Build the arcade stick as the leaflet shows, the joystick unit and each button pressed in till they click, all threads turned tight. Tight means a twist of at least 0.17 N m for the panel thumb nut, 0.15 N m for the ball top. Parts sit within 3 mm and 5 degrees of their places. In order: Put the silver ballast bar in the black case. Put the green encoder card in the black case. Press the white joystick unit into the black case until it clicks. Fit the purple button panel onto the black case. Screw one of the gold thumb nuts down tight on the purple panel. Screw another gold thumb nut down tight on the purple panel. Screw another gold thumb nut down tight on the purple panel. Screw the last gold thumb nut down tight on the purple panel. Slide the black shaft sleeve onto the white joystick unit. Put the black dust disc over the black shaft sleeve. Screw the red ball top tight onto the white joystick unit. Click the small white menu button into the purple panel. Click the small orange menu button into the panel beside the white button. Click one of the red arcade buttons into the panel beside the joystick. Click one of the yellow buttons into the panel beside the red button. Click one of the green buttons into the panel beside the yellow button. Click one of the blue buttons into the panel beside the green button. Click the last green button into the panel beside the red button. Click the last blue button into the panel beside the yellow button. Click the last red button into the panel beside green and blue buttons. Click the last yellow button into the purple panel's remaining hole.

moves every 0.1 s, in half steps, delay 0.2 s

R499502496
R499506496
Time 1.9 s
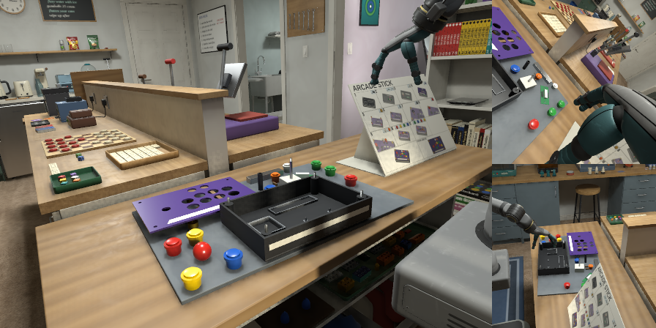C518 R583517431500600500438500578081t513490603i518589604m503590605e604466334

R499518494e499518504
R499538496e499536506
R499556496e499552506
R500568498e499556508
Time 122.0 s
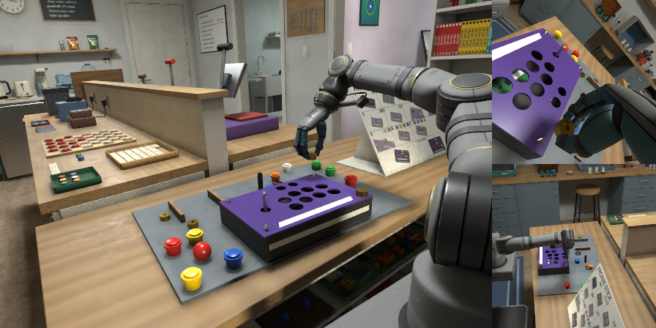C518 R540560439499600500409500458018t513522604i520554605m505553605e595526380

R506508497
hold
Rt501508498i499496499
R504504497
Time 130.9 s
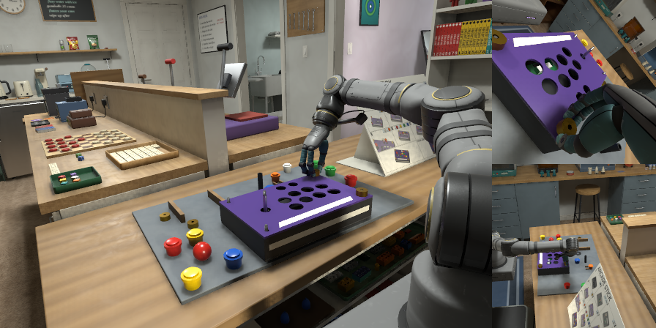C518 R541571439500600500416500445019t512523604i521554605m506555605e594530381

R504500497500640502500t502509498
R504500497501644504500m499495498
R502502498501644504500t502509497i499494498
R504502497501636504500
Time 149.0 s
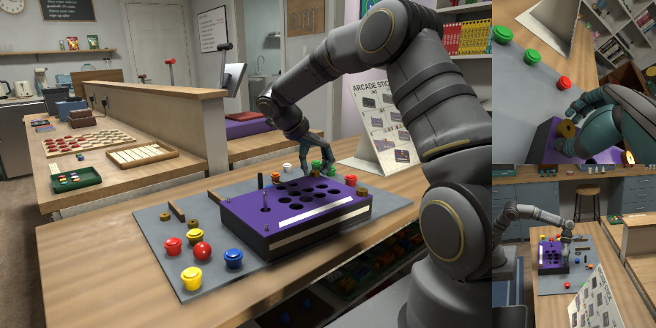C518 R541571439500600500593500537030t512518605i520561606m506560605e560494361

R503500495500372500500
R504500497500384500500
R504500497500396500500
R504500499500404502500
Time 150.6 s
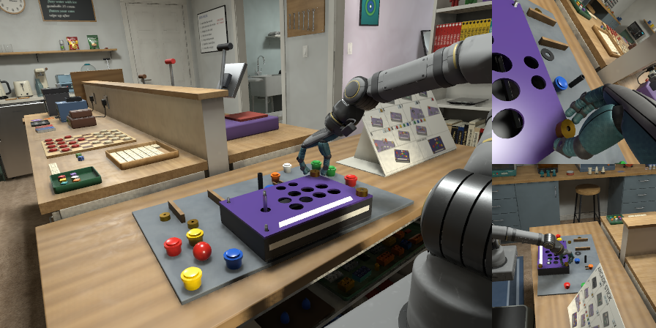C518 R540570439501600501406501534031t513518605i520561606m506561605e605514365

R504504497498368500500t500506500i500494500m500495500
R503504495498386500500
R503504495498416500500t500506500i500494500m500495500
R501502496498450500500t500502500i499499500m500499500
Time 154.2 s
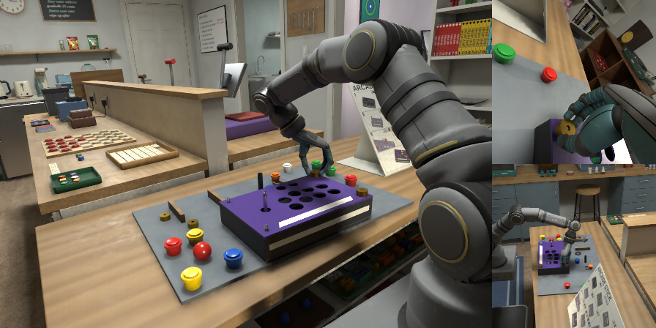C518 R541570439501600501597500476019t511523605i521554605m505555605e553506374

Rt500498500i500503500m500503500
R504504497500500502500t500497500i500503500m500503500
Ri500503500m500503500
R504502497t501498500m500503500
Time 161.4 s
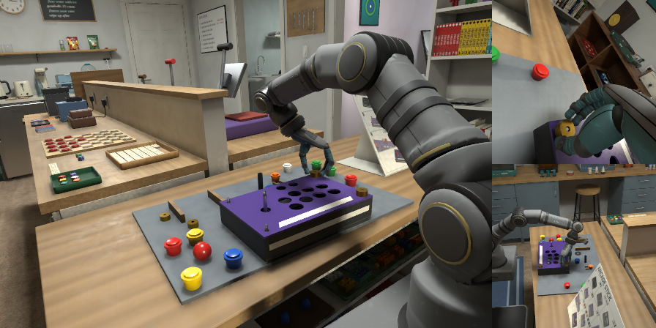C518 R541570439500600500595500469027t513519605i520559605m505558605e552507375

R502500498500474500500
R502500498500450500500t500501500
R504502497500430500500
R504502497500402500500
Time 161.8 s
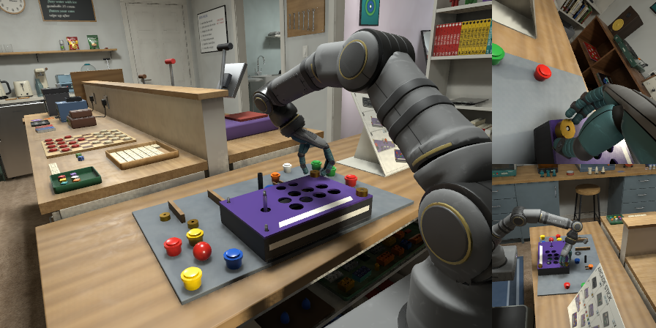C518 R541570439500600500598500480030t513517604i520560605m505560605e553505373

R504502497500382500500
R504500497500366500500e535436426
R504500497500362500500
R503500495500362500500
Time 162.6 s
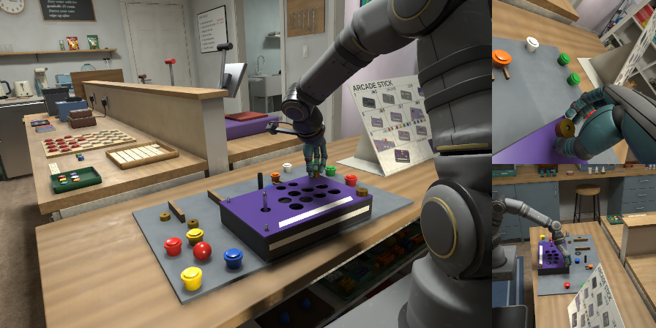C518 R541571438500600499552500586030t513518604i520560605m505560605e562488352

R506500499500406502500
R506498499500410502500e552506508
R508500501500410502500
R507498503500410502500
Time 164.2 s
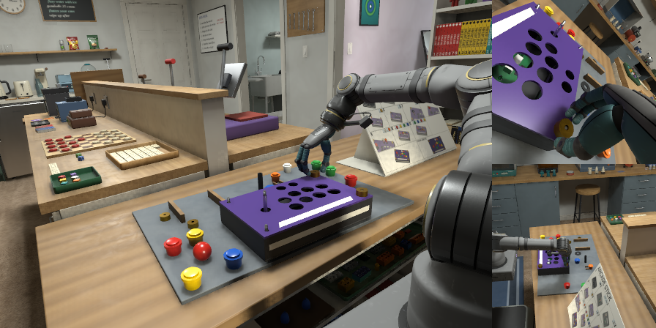C518 R541570439500600501408501462027t513519604i520558605m505559605e596523378

R503502495498464498500t500503500i500496500m500496500
Rt500503500
R504502497498500498500t500502500i500499500m501500500
R504502497500528500500t501506498i499498499m500499499
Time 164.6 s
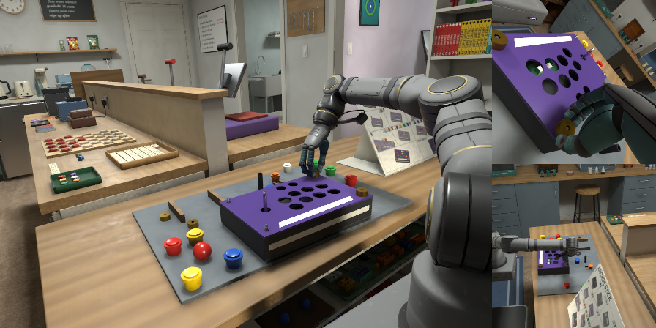C518 R541570439500600501423500437021t513522604i520555605m505555605e588527383

R504502497500560500500t501510497i499497498m500497498e542482473
R504502497500596500500i499496499
R502500498500624502500t501509498i499495499m500495499
R502500498500640502500
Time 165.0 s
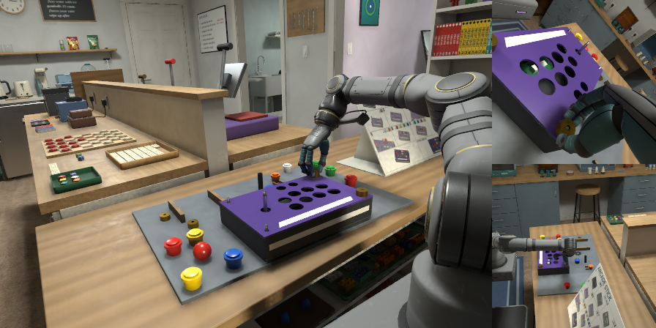C518 R541570439501600501413501451019t512524604i520555605m505556604e591525381

R502500498500648502500
R502502498501648504500
R504502497501644504500
R504502497501630504500
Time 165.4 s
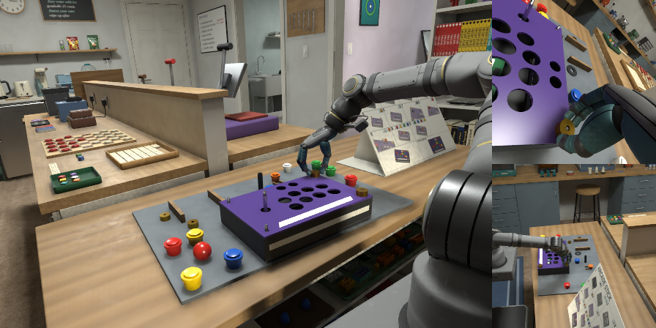C518 R540570439502600500405502532019t512523604i520554605m505554605e603509363

R506504497500618502500
R506502497502606500500
R507502495502600500500t503510497
R506498497502598500500
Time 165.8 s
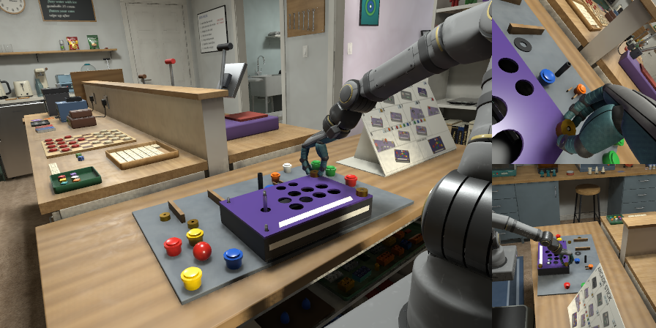C518 R540571438501600499446501584019t511523604i519554605m505555605e587492352

R506496497502596502500
R504496497502596502500
R504496499504594499500
R504496499504592497500
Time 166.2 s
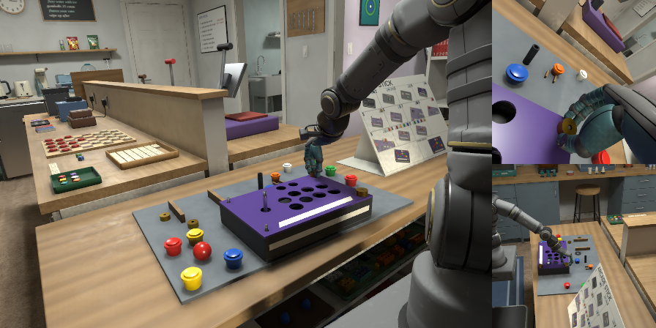C518 R540571438500600499489501599018t512524603i520555605m505555605e571486347

R504496499504586497500t501506499i500496499m500496498
R504498499502562498500t500502500i500498500m500499500e481514533
R504498499502538498500t499500500i500501500m500501500
Rt500499500m500501500
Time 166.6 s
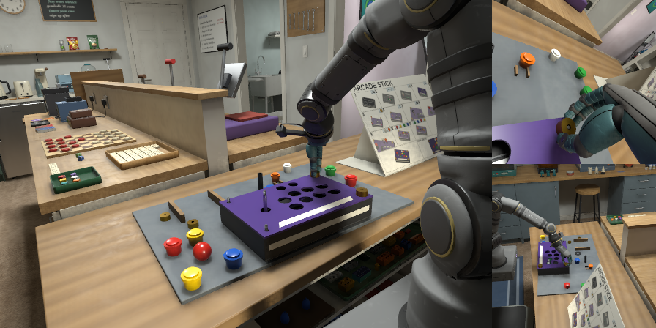C518 R540571438499600500540500591019t513524604i520556605m506556605e562487348

Rt500498500i499502500m500502500
Rt500498500i500503500m500503500
hold
hold
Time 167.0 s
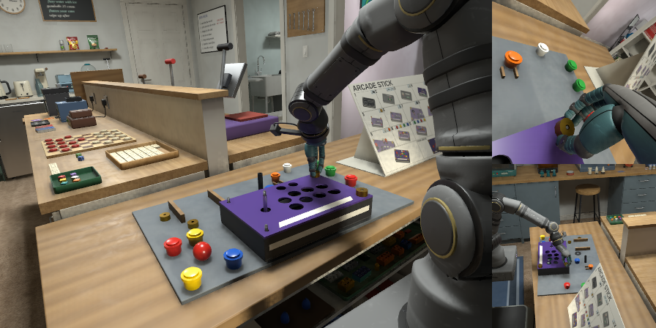C518 R541570438500600500547500588024t512522604i520558605m506558605e562487349

Rt500498500i500501500m500502500
Rt501504501i500495500m500495500
R502504500t501504501
Ri500495500
Rt501500500i500496500m500495500
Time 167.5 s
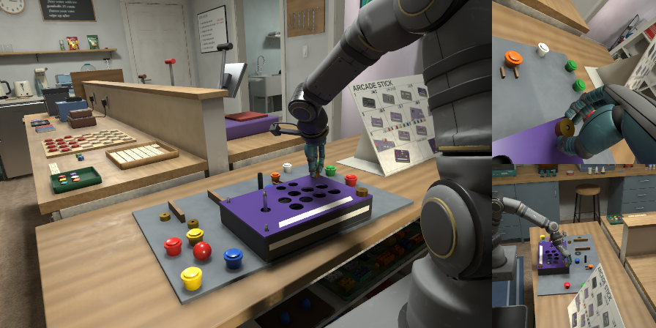C518 R541570438500600500547500588022t512522605i520557606m506556605e562487350

Rt501512497i499494499m500495498
Rt502523491i498489496m499490495
R502502500500506500500t504532486i498485494m499486493
R504502499500518500500
R504502499500530500500i498485495
R504502499500536500500m499486494
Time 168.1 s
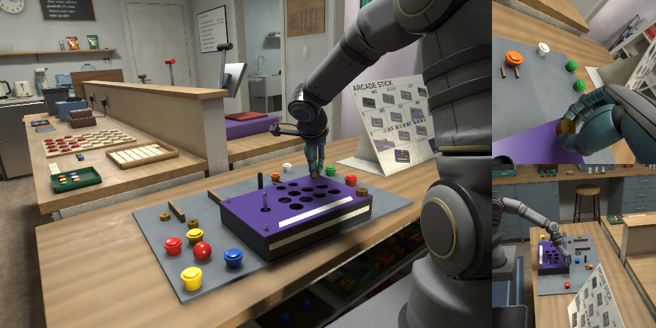C518 R540571438500600500548500588017t512525604i520554605m505554605e562488350

R504500499500540500500
R504502499500540500500
R504502499500540500500
R504502499500540500500
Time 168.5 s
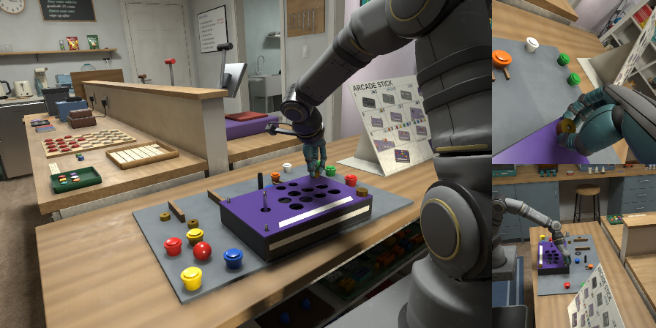C518 R540571438500600500564500577016t512525604i521553605m504554605e560489353

R504502499500540502500
R504502499500540502500t504528488i497486495
R504502499500540500500
R504502499500540500500
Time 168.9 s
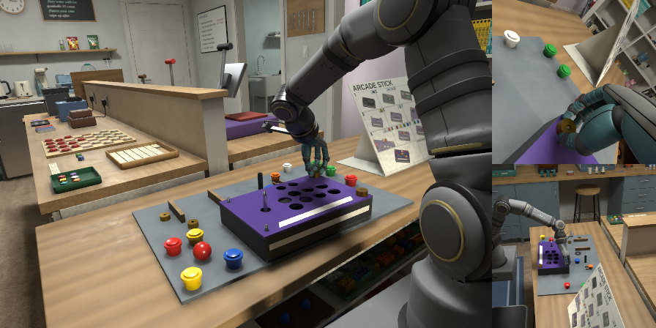C518 R540571439500600500579500561016t512525604i521553605m504554605e558491357

R504502499500540500500
R504502499500540500500t504527489i497487495m501487495
R504502499500540500500
R504502499500540500500t505526489
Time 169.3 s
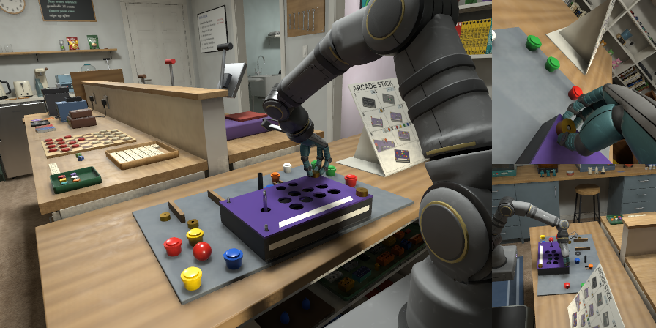C518 R540571439500600500590500543016t512525604i521553605m504554605e556494361

R504502497500534500500m500487494
hold
hold
Rt505525490i497488496m499488495
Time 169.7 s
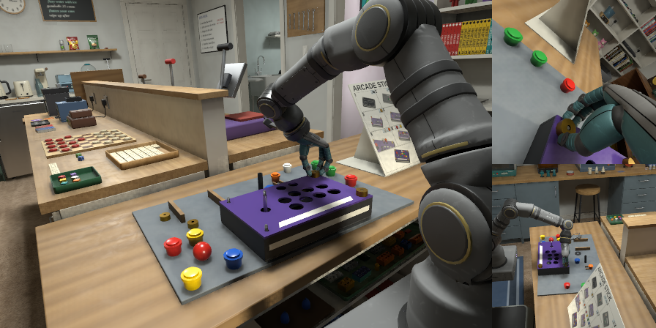C518 R540571439500600500597500525016t511525604i521553605m506554605e555496364

hold
hold
R504502499500510500500
R504502499500520502500
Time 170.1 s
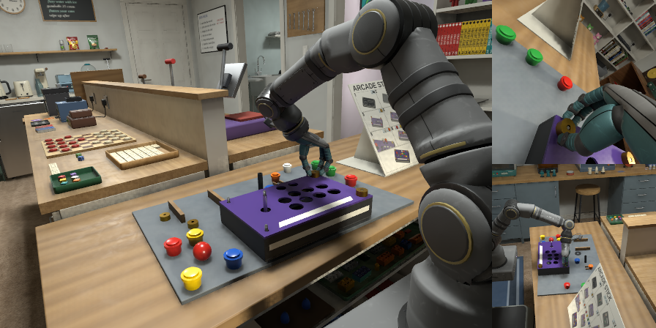C518 R540571439500600500598500521017t511525604i521553605m506555605e554497365

R504502499500526502500
R504502497500530502500t506525490
R504502497500530500500
R504502497500532500500t507525490
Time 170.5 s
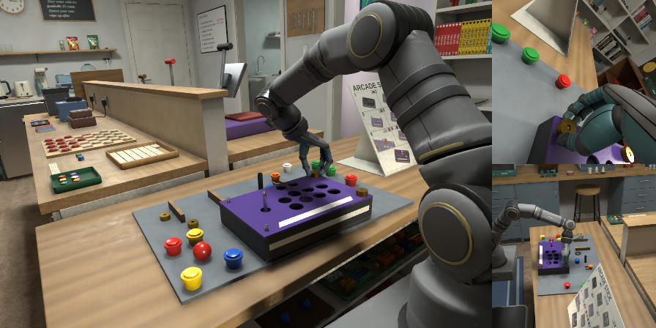C518 R540571439500600500599500512017t511525604i521553605m506555605e553499367

R504502497500530500500e486532530
R504502497500530500500
R504502497500530500500
R504502497500530500500
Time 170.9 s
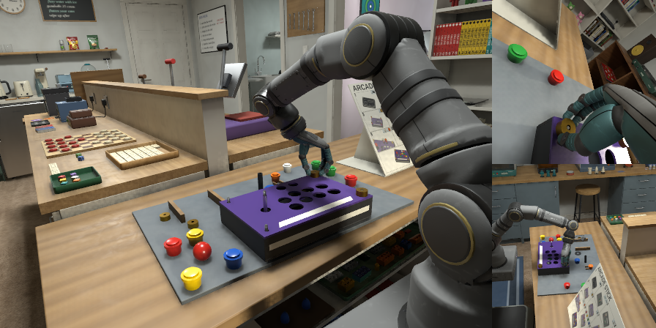C518 R540571439500600500600500495017t512525604i521553605m506555605e552502370

R504502497500522500500
hold
hold
Rt504526489i497488495m499486494
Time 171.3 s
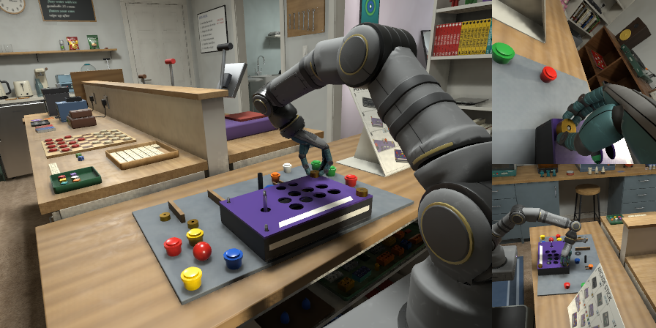C518 R540571439501600500598500481016t514525604i521552605m506555605e552505372

hold
hold
R503502495500512502500t504527488i497488495
R503502495500522502500t504528488i497487495m498485493
R503502495500530502500
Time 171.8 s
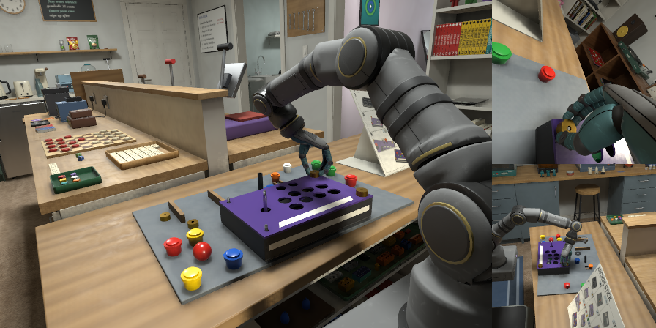C518 R540571439500600500598500479016t514525604i521552605m506555605e552505373

R503502493500534500500t504529487
R503502493500536500500
R503502493498534500500
R503500495498524500500i497486495
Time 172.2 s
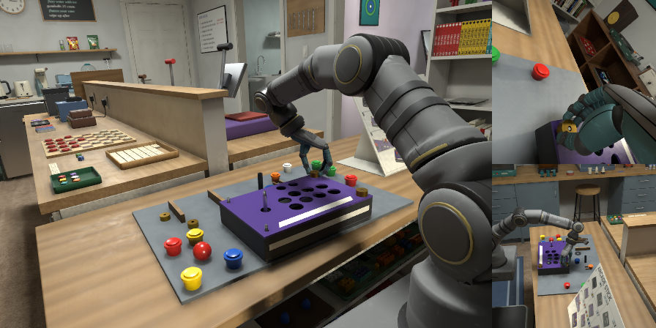C518 R541571439500600501593500463016t513525604i521553605m504554605e551508375

hold
R503502493500506500500
hold
Rt506528488i497487495
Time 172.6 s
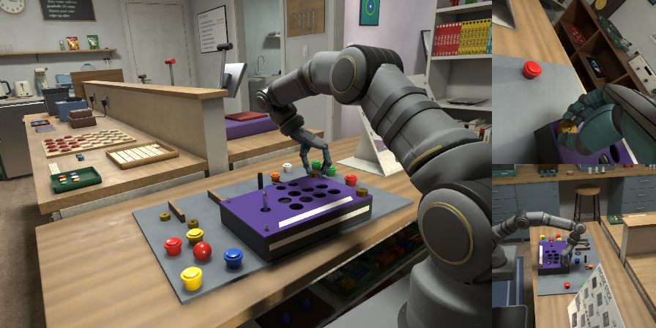C518 R541571439500600500588500453016t512525604i521552605m504555605e550511377

hold
Rt503515496i498493498m500493498
R503500493500502500500t500501500i500499500m500499500
Rt500499500i500501500m500501500
Rt500499500i500502500m500502500
Rt500499500i500502500m500503500
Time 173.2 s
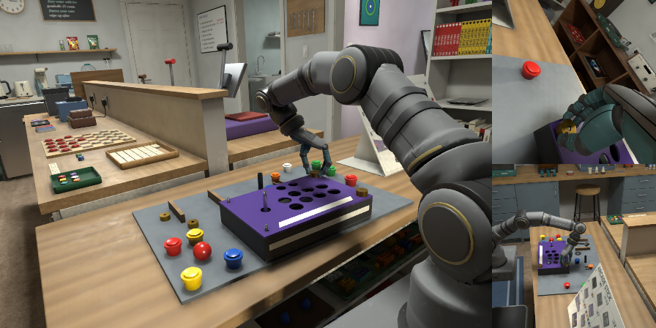C518 R541571439501600500588500453018t512523605i521553605m504555605e550511377

R504502497t500498500i500502500m500503500
Rt500493500i499507500m500506500
Rt501494500m501504500
Rt501496500
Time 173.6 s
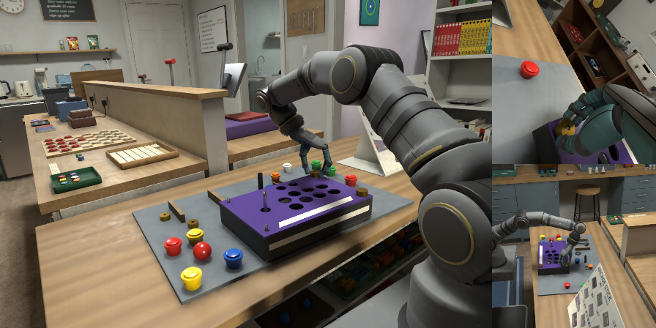C518 R540571439501600500588500452023t512521605i521556605m504558605e550511377

Ri500501500
Rt500501500i500499500m500499500
Rm500499500
R506502497500496502500
R506502497500474502500
R506502497500444500500
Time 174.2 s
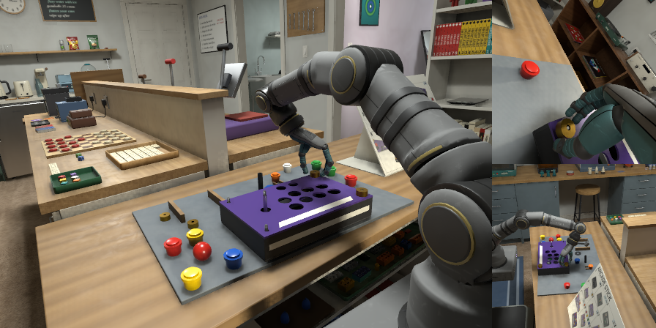C518 R540571439501600500588500452031t512517605i520561605m505561605e550511377

R504502497500410500500
R502502498500382500500e517432441
R502500498500366500500
R502500498500358500500
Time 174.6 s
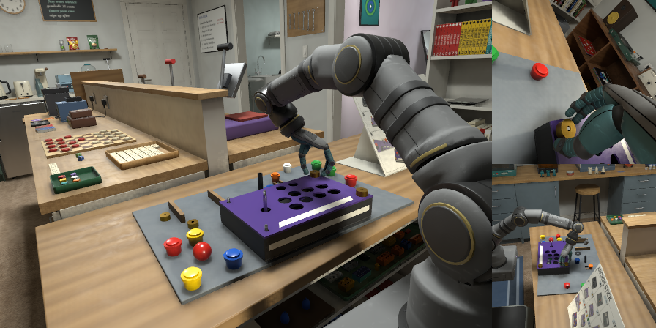C518 R541571439500600500598500481031t512517605i520561605m505561605e552503371

R503500495500356500500
R503500495500360500500t500504500i500497500m500497500
R503500495502374500500t500506500i500495500m500495500
R502500498502396500500i500494500m500495500
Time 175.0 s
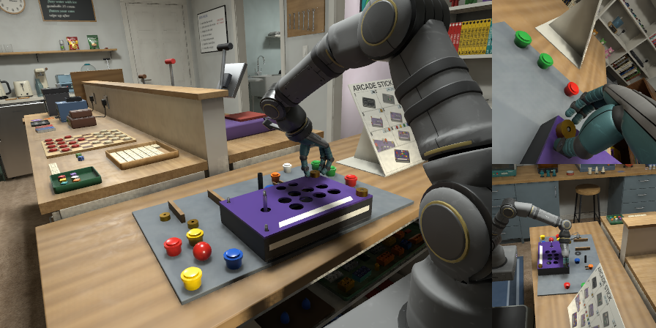C518 R541571439500600500589500546031t512517605i520561605m505561605e557493361

R502502498502432500500t500506500i500494500m500495500
Rt500500499i500494500m500495500
R504502499500486502500t500506498i499497499m500497499
R504500499500498502500t501518494i498492497m500493496
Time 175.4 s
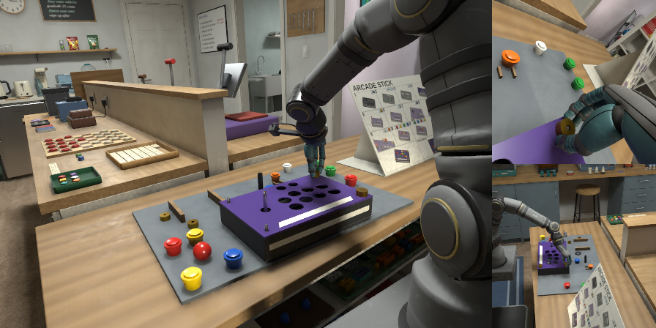C518 R541571438501600500544499590020t513522605i520555606m505555606e562487349

R504500497500510502500t503529489i498488495m500488494
R504500497500524500500t503530487i498486495m499487494
R504500499500534500500i498485494
R504500499500538500500m499486494
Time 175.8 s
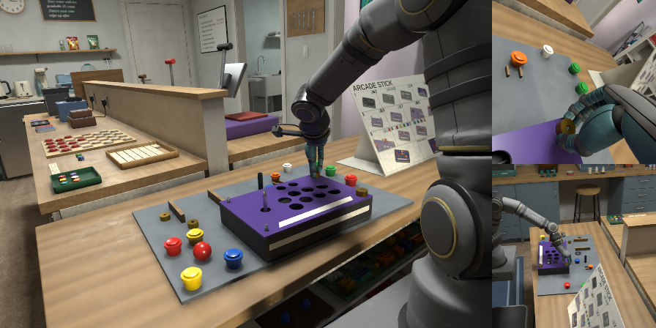C518 R541571438500600501544499590017t513524604i520554605m506554605e562487349

R504500499500540500500
R506500499500540500500t506528488i497486495
R506500499500540500500
R506500499500540500500
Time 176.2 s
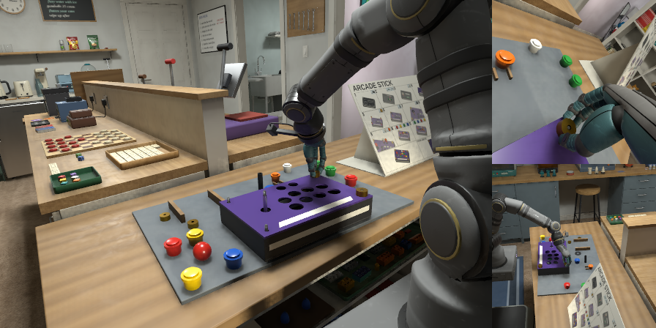C518 R540571439500600500561500580016t509525604i521553605m505554605e560489352

R506500497500542500500
R506500497500542500500t511527489i497488496e486524539
R506500497500542500500t511526490m500486494
R504500499500540502500t511525490m500489495
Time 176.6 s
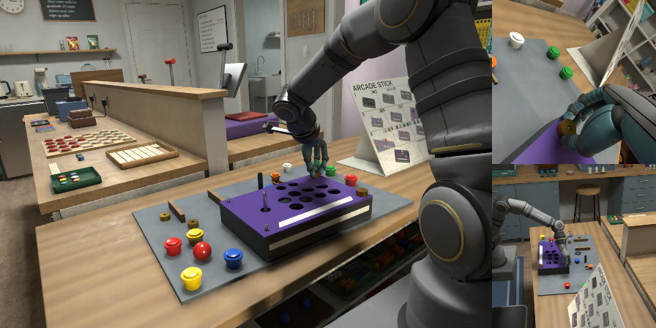C518 R540571439500600500574499567015t507525604i521552605m505554605e559490355

R502500500500540502500t512524490i497488495m500490495
R502500500500540502500t512523492i497489496
R502500500500540500500t513522492m499491496
R502500500500538500500t514522492
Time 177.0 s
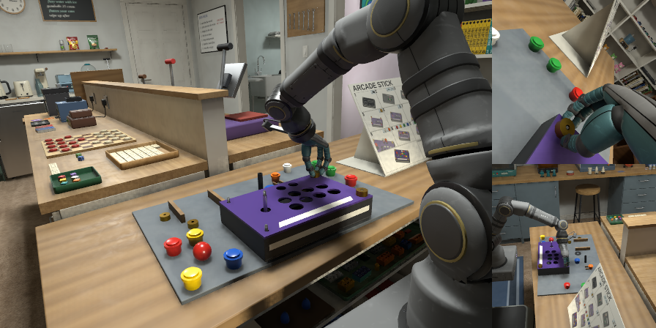C518 R541571438500600500587500549015t507525604i521553605m505553605e558493359

R502500500500528500500
hold
R500500502500508502500t515523491i497487495m500493497
hold
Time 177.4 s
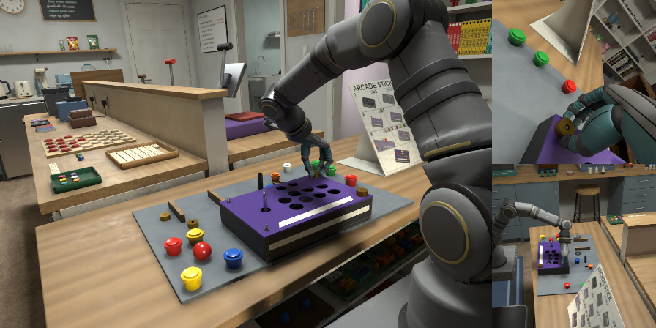C518 R541571438501600500596499529014t507526604i521553605m504551604e556496363

hold
Rt516523491
Rt509512497i498493498m500497499
Rt499500500i500499500m500499500
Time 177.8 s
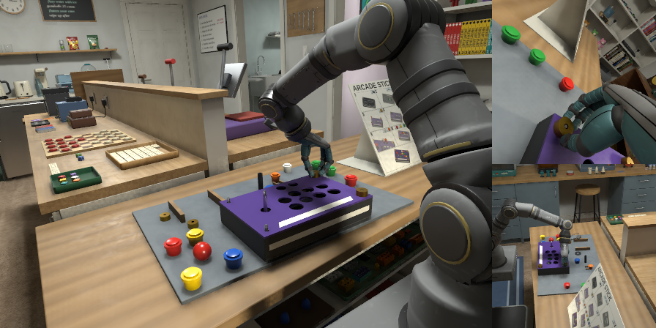C518 R541571438500600500596500527014t508526604i521554605m504550604e555496364

R501500506500502500500t500499500i500501500m500501500
Rt501499500i500502500m500502500
Rt502498500i500502500m500502500
Rt502498500i500503500m500502500
Rt503493500i500506500m500508500
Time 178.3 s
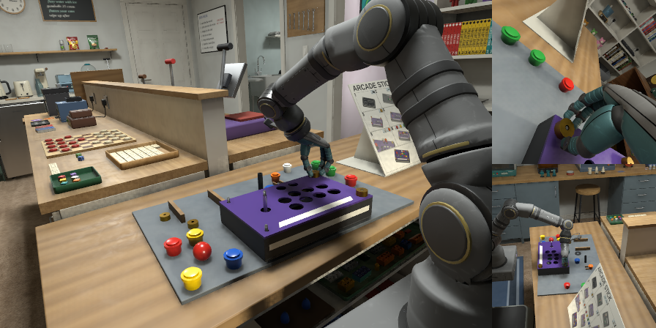C518 R541571438501600500597499526019t507523604i521556605m504553605e555496364

Rt505493500m501509500
Rt504495500m501508500
Rt503499501m501503501
Ri499499500
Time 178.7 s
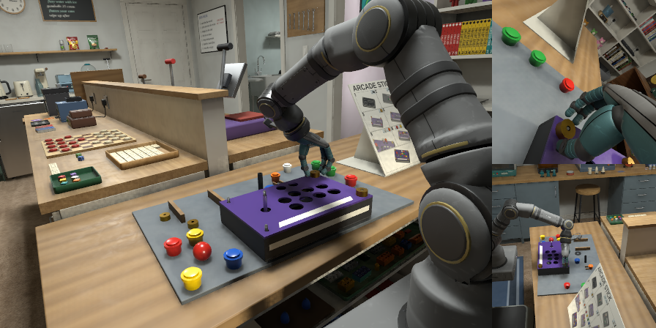C518 R541571439500600500597500526033t511516604i521562605m505562605e555496364

R504502497t501506500i499497500m500498500
R504502497500494502500t501502500i500499500m500498500
R504502497500472502500
R504502497500442500500
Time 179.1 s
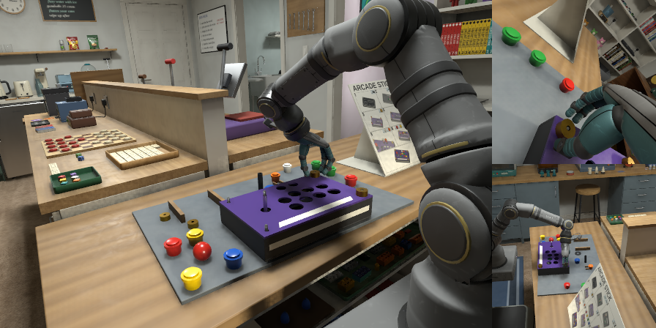C518 R541571439500600500596500527029t512519605i520560605m505561605e555496364

R504502497500408500500
R502500498500384500500t500503500i500497500m500497500
R504500497500382500500t500505500i500495500m500495500
R504500497500396500500i500495500m500495500
